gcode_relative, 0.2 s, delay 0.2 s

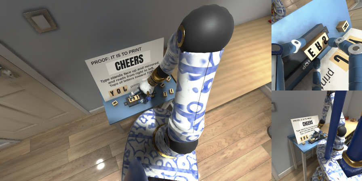R 287 190 847, -29 53 -80, 54 77 32, 52, tips 0 -34 146, 29 17 146, -30 17 147. Base. Head 7 63. Camera 3 158 1493, 45 5 -89, 11 -99 0

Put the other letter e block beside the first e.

G91 G1 X0.0 Y0.1 Z9.0 A0.0 B0.0 C0.0 S52.3
M100 (thumb) 0.0 1.1 -0.2
